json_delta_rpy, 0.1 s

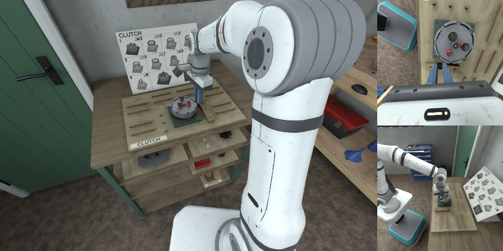R 536 169 126, -1 0 -100, 81 58 -1, 12. Camera 1 158 569, 65 6 -76, 10 -100 0

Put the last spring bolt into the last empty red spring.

{"arm": {"position": {"x": 1.7, "y": 8.8, "z": 6.5}, "rotation": {"roll": -0.3, "pitch": 0.0, "yaw": 10.1}, "grip": 0.00}}
